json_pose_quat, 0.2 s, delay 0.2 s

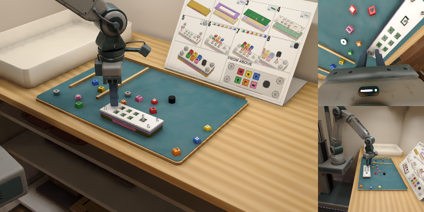R 443 -151 832, -1 0 -100, -63 -77 0, 24. Camera -167 -991 1428, 58 63 -52, 73 -68 0
{"arm": {"position": [0.443, -0.151, 0.832], "rotation": [0.000, 0.942, -0.337, -0.003], "gripper": 0.024}}

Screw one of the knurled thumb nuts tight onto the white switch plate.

{"arm": {"position": [0.444, -0.151, 0.832], "rotation": [0.001, 0.939, -0.343, -0.004], "gripper": 0.014}}
